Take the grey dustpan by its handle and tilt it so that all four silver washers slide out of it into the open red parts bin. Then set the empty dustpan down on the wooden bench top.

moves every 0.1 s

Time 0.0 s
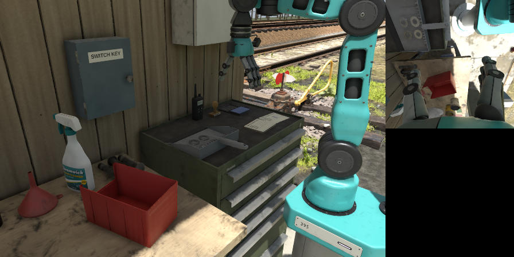C523 R536551462501600500572500431106t500436622i519562623m500562623r481562623

hold
R500502501500505500500t500503500i500496500m500496500r500496500
R500506502499513501500t500507500i500493500m500493500r500493500
R500511504498526501500t500510500i500491500m500491500r500491500
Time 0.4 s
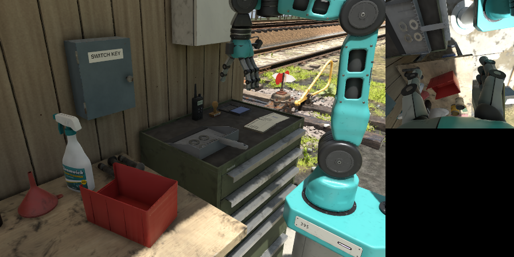C523 R536552463500600500563500422101t500441622i519557624m500557624r481557624

R501516507497539501500t500510499i500490499m500490499r500490499
R501520509496549501500t500509499i500490499m500490499r500490499
R501523509495554501500t500508500i500489500m500489500r500489500
R500524509494557501500t500506500i500495500m500495500r500495500
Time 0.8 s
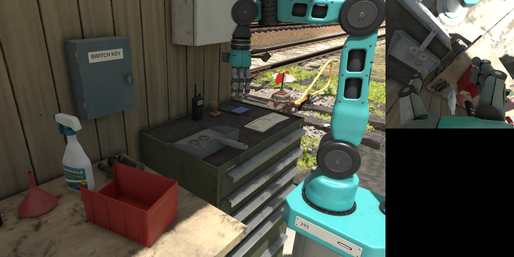C523 R536561466497600495497495400078t500451622i519544623m500544623r481544623

R500524510494557500500t500506500i500494500m500494500r500494500
R501523510494558499500t500507500i500495500m500495500r500495500
R501523510494558498500t500502500i500497500m500497500r500497500
R502523510494558497500t500513500i500491500m500491500r500491500
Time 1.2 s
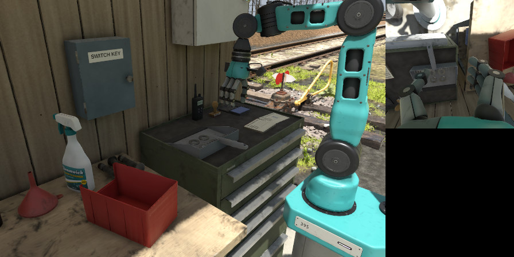C523 R536571470492599491425488435069t500456622i519539623m500539623r481539623

R502523511494558497500t500500499i500499500m500499500r500499500
R502523511495558497500t500502499
R501523511495558496500
R501523511496559496500
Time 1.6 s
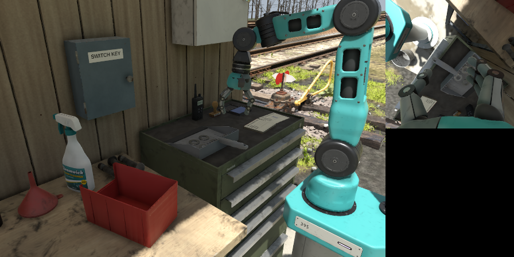C523 R537581475490599491401491513064t500460622i519538623m500538623r481538623

R502523511496558496500
R502523510496558497500
R502524511496558497500
R502524511497558497500
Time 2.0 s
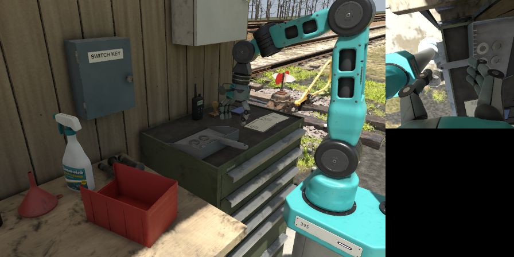C523 R537590479489599495443498582064t500460621i519538623m500538623r481538623

R502524512497558498500
R503524512497557499500
R503524512498557499500
R502523511498553500500
